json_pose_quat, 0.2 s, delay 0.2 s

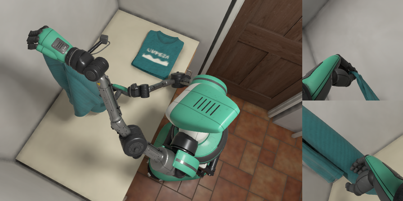R 540 58 1071, 45 86 -24, 88 -47 -1, 38, tips 14 20 124, 21 73 126, 4 73 125, -12 74 122, -28 76 109. L 638 112 1609, 88 0 -47, -47 1 -88, 0, tips 16 -47 123, 23 -55 127, 3 -46 125, -13 -47 122, -28 -49 109. Base. Camera 143 349 2187, 14 -33 -93, -90 -43 2
{"right": {"position": [0.540, 0.058, 1.071], "rotation": [0.324, -0.675, -0.402, -0.527], "gripper": 0.038, "thumb": [0.014, 0.020, 0.124], "index": [0.021, 0.073, 0.126], "middle": [0.004, 0.073, 0.125], "ring": [-0.012, 0.074, 0.122], "little": [-0.028, 0.076, 0.109]}, "left": {"position": [0.638, 0.112, 1.609], "rotation": [0.367, -0.604, 0.610, -0.359], "gripper": 0.000, "thumb": [0.016, -0.047, 0.123], "index": [0.023, -0.055, 0.127], "middle": [0.003, -0.046, 0.125], "ring": [-0.013, -0.047, 0.122], "little": [-0.028, -0.049, 0.109]}, "base": [0.000, 0.000, 0.000]}

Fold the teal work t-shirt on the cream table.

{"right": {"position": [0.549, 0.074, 1.066], "thumb": [0.015, 0.020, 0.124]}, "left": {"rotation": [0.367, -0.604, 0.610, -0.360], "thumb": [0.020, -0.077, 0.105], "index": [0.018, -0.027, 0.113], "middle": [0.005, -0.037, 0.120], "ring": [-0.013, -0.048, 0.122]}}
